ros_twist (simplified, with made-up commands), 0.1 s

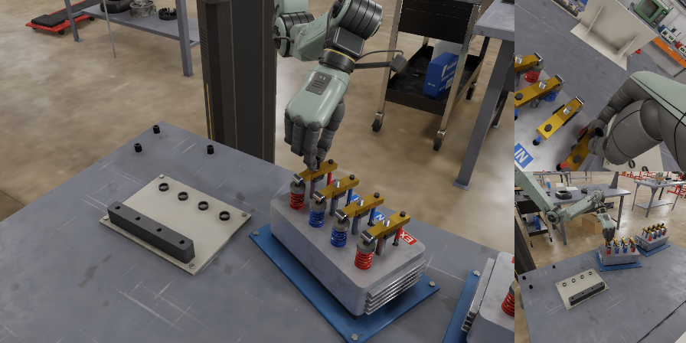R 655 -250 201, 2 -2 -100, 33 -94 3, 3, tips 17 40 149, 22 71 150, 8 54 85, -14 50 75. Base. Camera 1205 -687 703, -69 39 -61, 50 87 -1

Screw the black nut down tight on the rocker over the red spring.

twist: {linear: {x: 0.000, y: 0.000, z: 0.000}, angular: {x: 0.00, y: 0.00, z: 0.00}}
gripper: {position: 0.000}
thumb: {thumb_x: -0.029, thumb_y: -0.102, thumb_z: 0.023}
index: {index_x: -0.016, index_y: 0.093, index_z: 0.019}
middle: {middle_x: 0.000, middle_y: 0.000, middle_z: 0.000}
ring: {ring_x: 0.000, ring_y: 0.000, ring_z: 0.000}
cmd_vel: {linear: {x: 0.000, y: 0.000}, angular: {z: 0.00}}
